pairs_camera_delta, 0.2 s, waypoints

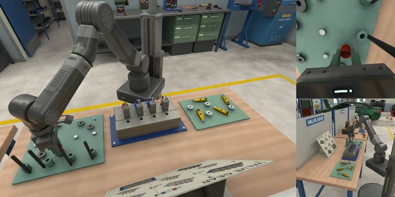R -357 202 593, 1 77 63, 38 58 -72, 28. Base. Camera 561, -1 -78 -63

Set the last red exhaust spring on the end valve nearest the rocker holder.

position x=+8 y=-36 z=-24 rotation rx=-0.3 ry=-1.6 rz=-1.2 grip=-3 | base forward=+0 left=+0 turn_left=+0.0
